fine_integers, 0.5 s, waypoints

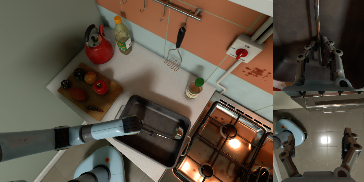R 509 -248 126, 21 23 -95, 70 -72 -1, 104. L 464 312 19, 6 10 -99, -60 -79 -11, 10. Camera 519 202 846, -5 36 -93, 99 -13 -10
50864,-24838,12585,-27620,-11139,-4337,10400,46421,31191,1861,-28733,9612,-399,1024

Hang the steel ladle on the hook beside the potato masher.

50860,-24857,12581,-27616,-11137,-4340,10400,46668,30937,1886,-28724,9639,-453,550
